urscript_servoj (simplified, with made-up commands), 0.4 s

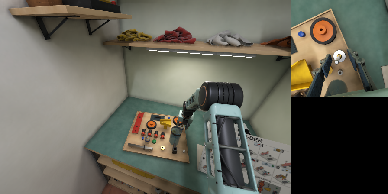R joints -9 51 -2 87 -3 25 11, 659 80 63, 27 0 -96, 0 -100 0, 52. Torso joints 401. Base. Camera 4 165 756, 78 28 -56, 33 -94 0
servoj([-0.1638, 0.8965, -0.0276, 1.5271, -0.0474, 0.4450, 0.1924])
rq_move(159)
set_torso([0.401])
set_base([0.000, 0.000, 0.0000])

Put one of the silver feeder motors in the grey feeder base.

servoj([-0.1628, 0.9038, -0.0277, 1.5268, -0.0473, 0.4361, 0.1916])
